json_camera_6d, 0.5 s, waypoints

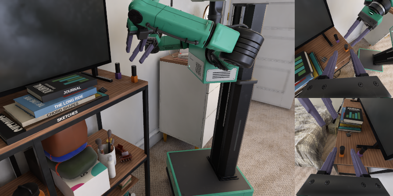R -46 -166 865, -49 81 -33, -79 -25 56, 45. L -48 -186 757, -21 41 89, 94 -16 30, 40. Camera 1219, -2 -90 -43
{"right": {"position": [-0.046, -0.166, 0.865], "rotation": [-0.375, -0.531, -0.760, -0.788, -0.249, 0.563], "gripper": 0.045}, "left": {"position": [-0.048, -0.186, 0.757], "rotation": [-0.262, -0.898, 0.353, 0.942, -0.159, 0.297], "gripper": 0.040}}

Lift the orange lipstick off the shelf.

{"right": {"position": [-0.052, -0.094, 0.879], "rotation": [-0.391, -0.524, -0.757, -0.780, -0.248, 0.575], "gripper": 0.045}, "left": {"position": [-0.048, -0.191, 0.761], "rotation": [-0.255, -0.896, 0.363, 0.947, -0.155, 0.282], "gripper": 0.040}}
